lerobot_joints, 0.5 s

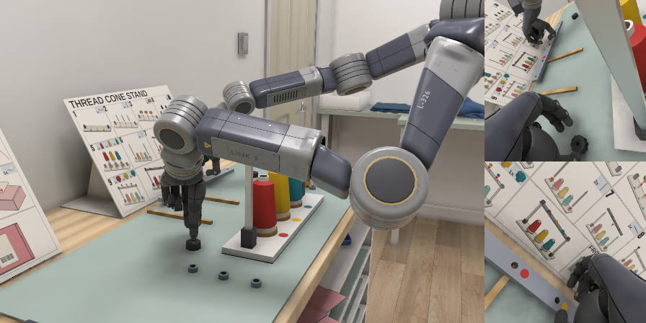R joints -1 67 -78 37 33 -56 49, 691 -37 37, 0 -14 -99, 100 0 0, 19, tips 17 23 106, 17 71 108, 6 44 75, -10 40 66, -21 39 59. L joints 56 43 -53 72 66 -81 -61, 522 291 51, -1 0 -100, -55 83 0, 36, tips 15 -22 125, 24 -73 126, 6 -72 125, -10 -40 66, -22 -39 60. Torso joints 621. Base. Camera 117 961 372, 40 -88 -25, -91 -42 0
{"right_j1.pos": -1.3, "right_j2.pos": 66.7, "right_j3.pos": -78.2, "right_j4.pos": 37.2, "right_j5.pos": 32.7, "right_j6.pos": -56.0, "right_j7.pos": 49.4, "right_grip.pos": 20, "right_thumb_x.pos": 17.2, "right_thumb_y.pos": 23.0, "right_thumb_z.pos": 106.1, "right_index_x.pos": 16.8, "right_index_y.pos": 71.3, "right_index_z.pos": 107.6, "right_middle_x.pos": 6.0, "right_middle_y.pos": 43.6, "right_middle_z.pos": 74.7, "right_ring_x.pos": -9.8, "right_ring_y.pos": 40.0, "right_ring_z.pos": 66.4, "right_little_x.pos": -20.8, "right_little_y.pos": 39.1, "right_little_z.pos": 59.2, "left_j1.pos": 55.6, "left_j2.pos": 42.8, "left_j3.pos": -53.3, "left_j4.pos": 72.5, "left_j5.pos": 65.9, "left_j6.pos": -81.4, "left_j7.pos": -61.0, "left_grip.pos": 37, "left_thumb_x.pos": 14.7, "left_thumb_y.pos": -21.6, "left_thumb_z.pos": 124.6, "left_index_x.pos": 24.2, "left_index_y.pos": -72.5, "left_index_z.pos": 125.9, "left_middle_x.pos": 6.1, "left_middle_y.pos": -72.2, "left_middle_z.pos": 125.1, "left_ring_x.pos": -10.2, "left_ring_y.pos": -40.4, "left_ring_z.pos": 65.6, "left_little_x.pos": -21.7, "left_little_y.pos": -38.7, "left_little_z.pos": 60.0, "t1.pos": 621.2, "forward.pos": 0.0, "left.pos": 0.0, "turn_left.pos": 0.0}

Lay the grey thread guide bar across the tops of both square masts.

{"right_j1.pos": -4.6, "right_j2.pos": 64.9, "right_j3.pos": -77.5, "right_j4.pos": 30.2, "right_j5.pos": 32.4, "right_j6.pos": -51.8, "right_j7.pos": 49.0, "right_grip.pos": 13, "right_thumb_x.pos": 17.2, "right_thumb_y.pos": 28.0, "right_thumb_z.pos": 106.1, "right_index_x.pos": 16.8, "right_index_y.pos": 66.3, "right_index_z.pos": 107.6, "right_middle_x.pos": 6.3, "right_middle_y.pos": 43.6, "right_middle_z.pos": 74.2, "right_ring_x.pos": -9.9, "right_ring_y.pos": 40.0, "right_ring_z.pos": 65.8, "right_little_x.pos": -20.9, "right_little_y.pos": 38.4, "right_little_z.pos": 59.3, "left_j1.pos": 55.6, "left_j2.pos": 42.8, "left_j3.pos": -53.3, "left_j4.pos": 72.5, "left_j5.pos": 65.9, "left_j6.pos": -81.4, "left_j7.pos": -60.9, "left_grip.pos": 37, "left_thumb_x.pos": 14.8, "left_thumb_y.pos": -21.5, "left_thumb_z.pos": 124.6, "left_index_x.pos": 24.2, "left_index_y.pos": -72.6, "left_index_z.pos": 125.9, "left_middle_x.pos": 6.0, "left_middle_y.pos": -72.3, "left_middle_z.pos": 125.5, "left_ring_x.pos": -10.2, "left_ring_y.pos": -40.4, "left_ring_z.pos": 65.6, "left_little_x.pos": -21.4, "left_little_y.pos": -38.6, "left_little_z.pos": 60.0, "t1.pos": 621.2, "forward.pos": 0.0, "left.pos": 0.0, "turn_left.pos": 0.0}
